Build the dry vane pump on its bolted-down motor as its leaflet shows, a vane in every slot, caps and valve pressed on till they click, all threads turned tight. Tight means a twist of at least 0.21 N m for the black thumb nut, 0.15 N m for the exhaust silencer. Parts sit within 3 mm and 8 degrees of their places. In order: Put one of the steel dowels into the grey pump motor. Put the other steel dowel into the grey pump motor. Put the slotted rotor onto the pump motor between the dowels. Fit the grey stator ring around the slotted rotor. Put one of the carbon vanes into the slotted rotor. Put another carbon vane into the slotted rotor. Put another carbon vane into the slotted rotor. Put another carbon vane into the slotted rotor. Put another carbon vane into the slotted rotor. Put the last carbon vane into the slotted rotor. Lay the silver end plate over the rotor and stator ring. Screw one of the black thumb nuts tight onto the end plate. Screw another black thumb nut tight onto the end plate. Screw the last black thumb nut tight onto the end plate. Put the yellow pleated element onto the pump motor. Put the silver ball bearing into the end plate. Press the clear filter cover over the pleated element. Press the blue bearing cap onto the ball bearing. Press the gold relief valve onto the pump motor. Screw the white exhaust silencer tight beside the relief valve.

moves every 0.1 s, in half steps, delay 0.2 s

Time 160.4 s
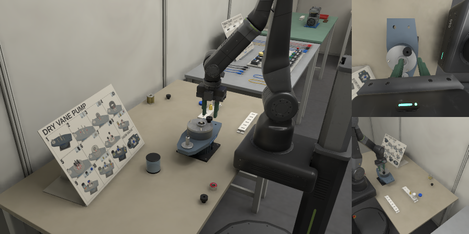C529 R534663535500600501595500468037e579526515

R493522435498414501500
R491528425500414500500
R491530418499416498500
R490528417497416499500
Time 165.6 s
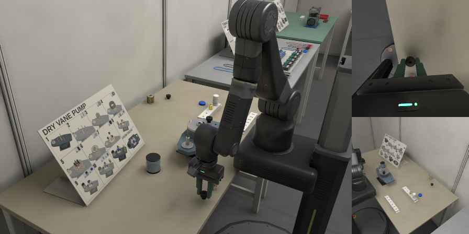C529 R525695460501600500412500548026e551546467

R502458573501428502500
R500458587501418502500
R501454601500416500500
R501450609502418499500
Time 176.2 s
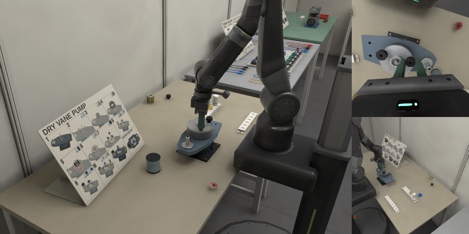C529 R525670527500600501475501403026e566529512

R500500500501614502500
R500500500499616503500
R500500500498616501500
R500500500498616501500
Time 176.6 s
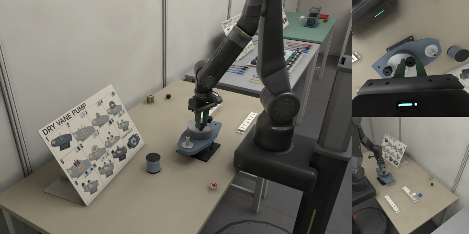C529 R525670527500600501410500457026e566529512

R501500502501616502500
R501500502501616502500
R501500502501616502500
R500500500501616502500
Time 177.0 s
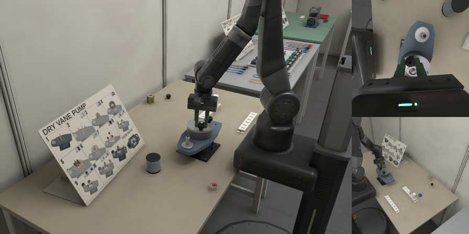C529 R525670527500600501410500543026e565529512

R500500500501616502500
R500500500501614502500
R500500500501614502500
R502500499501616502500
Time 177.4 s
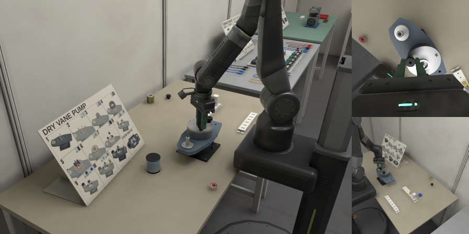C529 R525670527500600500466500594026e565529512

R502500499501616502500
R502500499501616502500
R502500499500616500500
R502500499500616500500
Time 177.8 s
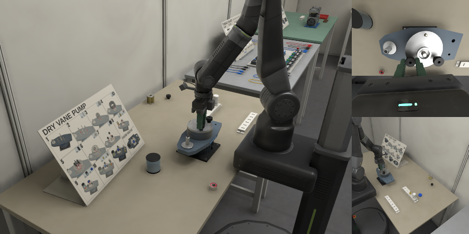C529 R525670527500600501561500579026e566529512

R502500499500616500500
R500500500498616501500
R500500500499616503500
R500500500501616502500
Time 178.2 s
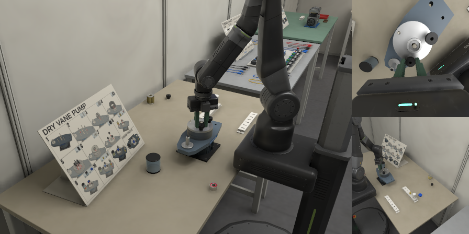C529 R525670527500600501600500502026e565529512

R500500500501616502500
R500500500501616502500
R500500500501608502511
R500500500501568502500
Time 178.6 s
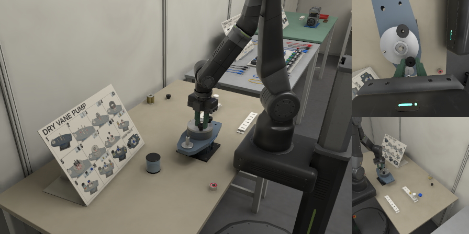C529 R525670527500600500564500423026e565529512

R500500500501526502500
hold
hold
hold
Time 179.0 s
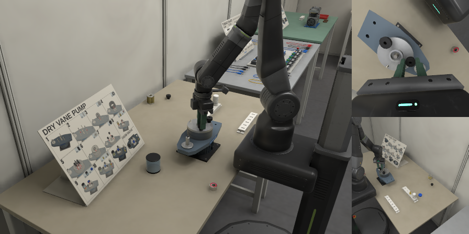C529 R525670527500600500527500404038e565529512

hold
hold
hold
R500500500500454500500
R500500500500408500500
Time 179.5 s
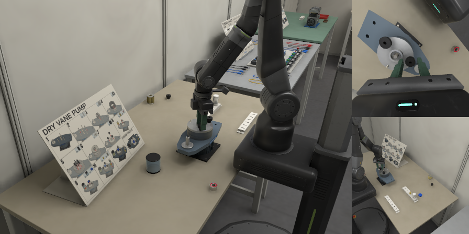C529 R525670527500600501527501404037e565529512

R503500501500394500500
R503498501499392498500
R500498500499392498500
R500500500500392500500
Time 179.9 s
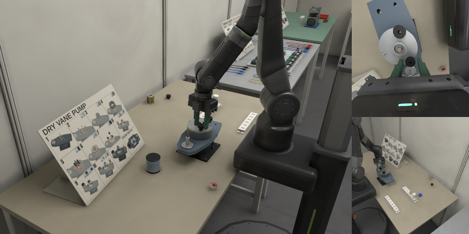C529 R525670527500600500580501440037e565529512

R502500499500392500500
R502500499500392500500
R501500502500392500500
R501500502502394499500
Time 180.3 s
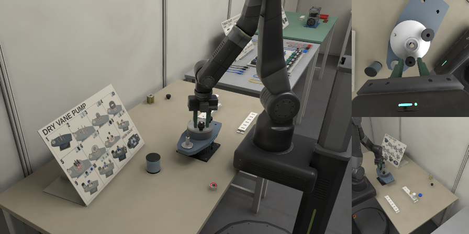C529 R525670527500600500598500519037e565529512

R500500500502394499500
R502498499500392500500
R500498500499392498500
R501500502499392498500
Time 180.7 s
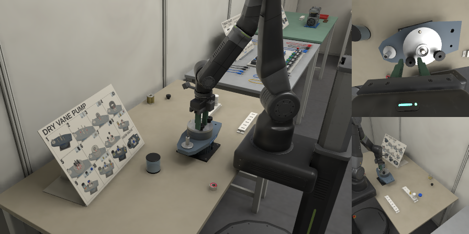C529 R525670527499600501543500590037e565529512

R501500502500392500500
R502500499500392500500
R502500499502392499500
R500500500502392499500
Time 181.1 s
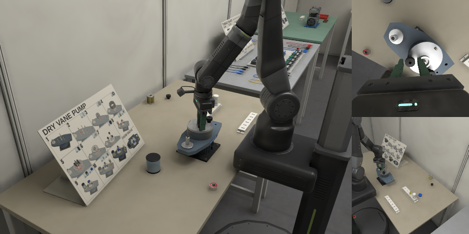C529 R525670527500600500462500592037e565529512

R500500500500392500500
R501498502500394500500
R503498501500394500500
R502500499500392500500
